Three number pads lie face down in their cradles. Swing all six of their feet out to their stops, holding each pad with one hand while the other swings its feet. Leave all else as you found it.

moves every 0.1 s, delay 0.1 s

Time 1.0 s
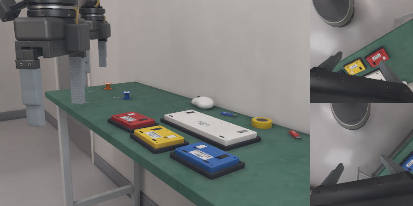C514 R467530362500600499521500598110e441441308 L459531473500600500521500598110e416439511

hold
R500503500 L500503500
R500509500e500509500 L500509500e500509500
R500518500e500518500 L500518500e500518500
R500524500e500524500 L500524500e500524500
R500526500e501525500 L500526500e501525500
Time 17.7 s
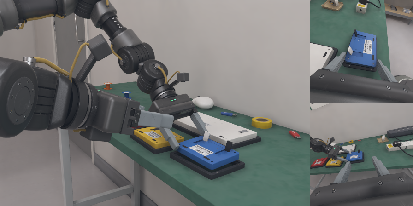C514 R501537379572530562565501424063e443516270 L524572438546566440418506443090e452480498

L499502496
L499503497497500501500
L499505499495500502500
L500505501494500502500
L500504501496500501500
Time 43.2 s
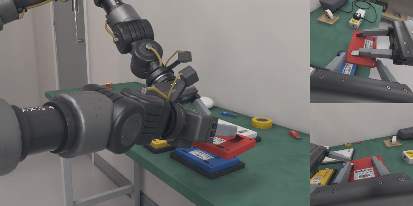C514 R533551406572529563565501424063e449525309 L524556414552565444425504434090e457467485

R503500503
R504495503
R503492503499500501500
R504492504498500502500
R505493505497500503500
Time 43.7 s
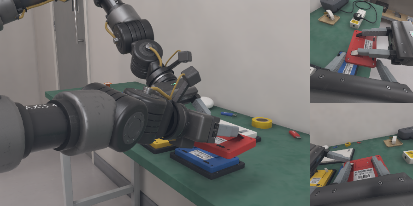C514 R535550408572531562566500424063e449522312 L524556414552564444425504434090e457467485

R506495505496500505500
R506495505496500505500
R507498506496500505500
R507500506496500504500
R507502506497499504500
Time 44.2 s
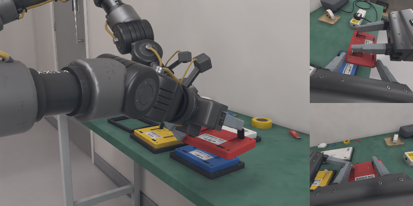C514 R538548411569541560566500425063e450515320 L524556414552565444425504434090e457467485

R506503505497499503500
hold
R500501500
R493499493502501498500
R486498487503502496500
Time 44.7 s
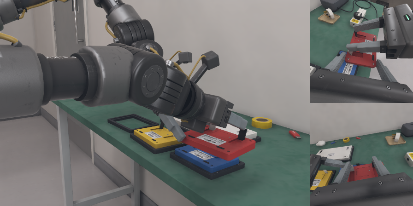C514 R538549411567543560566500425063e450514322 L524556414552565444425503434090e457467485

R488498488503502497500
R494498495
hold
hold
hold
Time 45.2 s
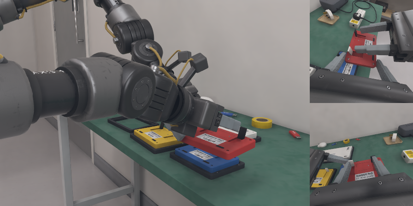C514 R535548409569540560565500424063e450517315 L524556414552565444425504434090e457467485

R490495490501500499500 L496499505
R478491481501500498500 L493499513
R468487472502500498500 L488498524
R461485468502500498500 L484497531
R458484465503500497500 L479497541500501500500
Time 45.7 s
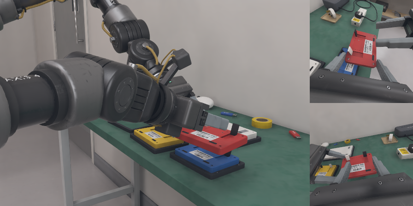C514 R524544398571537560565500424063e450518297 L520556423552565444425504434090e451467493

R458484466503499497500e490498447 L476497548
R464486470502499497500e490496457 L475497550499501500500
R470488475502499498500e490498466 L475497550e454508538
R478492482 L475497550
R485494487501500499500 L475498550500501501500
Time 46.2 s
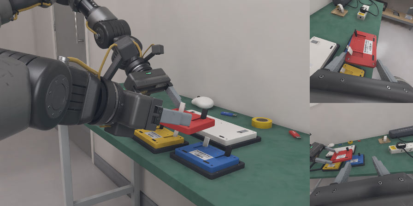C514 R507537384572531562565501424063e445517276 L507554448551564443424503435090e428471513

R492497493 L475499550499501501500e456503522
L475499551e464493512
L475499551500501500500
L475500551
L475501552500501500500
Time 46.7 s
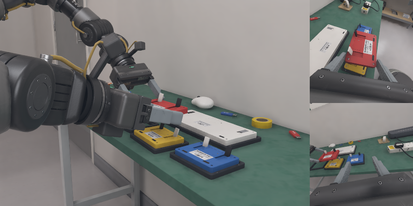C514 R505536382572530562565501424063e444517274 L494554474549564441422502437090e409468520

L475503552499501501500
L475505552
L475508552500501500500
L476514549500501500500
L477520547499502501500
